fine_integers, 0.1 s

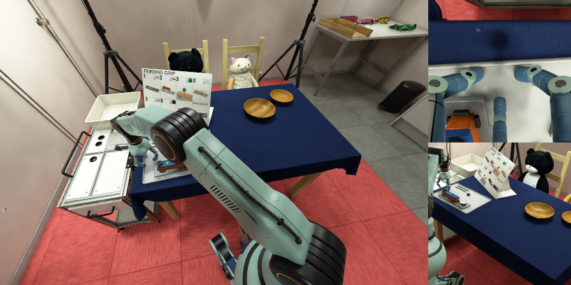R 574 266 29, -1 1 -100, 66 -75 -1, 45, tips 0 -31 147, 26 14 147, -26 15 147. Camera 47 173 678, 55 -31 -78, -48 -87 0
57411,26598,2855,-29319,-11061,39,4462,0,-3098,14684,2598,1449,14679,-2594,1548,14664

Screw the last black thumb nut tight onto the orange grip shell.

57350,26511,4296,-29342,-10992,7,4706,0,-3384,14767,2601,1518,14694,-2567,1580,14689
